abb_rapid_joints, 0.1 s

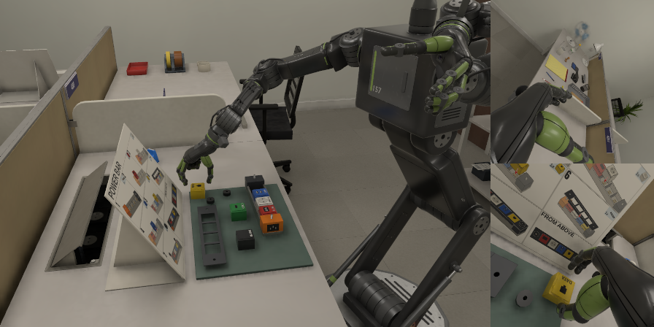R joints 59 48 -79 88 32 -62 76, 572 -296 65, 2 0 -100, 93 -36 2, 59, tips 15 10 124, 24 84 125, 7 84 125, -10 40 66, -21 39 59. L joints 15 125 14 140 -119 78 15, 421 369 557, 99 -6 -14, -1 -94 34, 96, tips 15 12 123, 21 -106 124, 4 -106 125, -13 -107 122, -28 -104 102. Torso joints 439. Base. Camera 929 848 734, -37 -81 -46, -90 43 -1
T_ROB_R: MoveAbsJ [58.6,48.0,-79.0,88.1,31.5,-62.0,75.8], vmax, fine, tool0;
T_ROB_R: g_MoveTo 59.3;
T_ROB_R: Set_thumb [15.0,9.8,124.1];
T_ROB_R: Set_index [23.9,83.9,125.4];
T_ROB_R: Set_middle [6.7,84.4,125.4];
T_ROB_R: Set_ring [-9.7,39.9,66.1];
T_ROB_R: Set_little [-21.0,39.4,59.2];
T_ROB_L: MoveAbsJ [15.0,124.5,14.1,139.5,-118.7,77.6,15.1], vmax, fine, tool0;
T_ROB_L: g_MoveTo 96.0;
T_ROB_L: Set_thumb [15.0,12.0,123.1];
T_ROB_L: Set_index [21.1,-105.6,124.2];
T_ROB_L: Set_middle [4.0,-106.2,125.3];
T_ROB_L: Set_ring [-12.6,-106.9,121.5];
T_ROB_L: Set_little [-28.1,-104.4,102.2];
Set_torso [438.8];
Set_base [0.0,0.0,0.0];

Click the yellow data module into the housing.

T_ROB_R: MoveAbsJ [58.3,47.9,-79.1,87.9,31.2,-61.8,76.0], vmax, fine, tool0;
T_ROB_R: g_MoveTo 59.6;
T_ROB_R: Set_thumb [15.2,10.3,124.1];
T_ROB_R: Set_index [23.8,83.6,125.4];
T_ROB_R: Set_middle [6.6,84.5,125.4];
T_ROB_R: Set_ring [-9.7,39.9,65.6];
T_ROB_R: Set_little [-20.7,39.4,59.2];
Set_base [-0.1,-0.2,0.0];
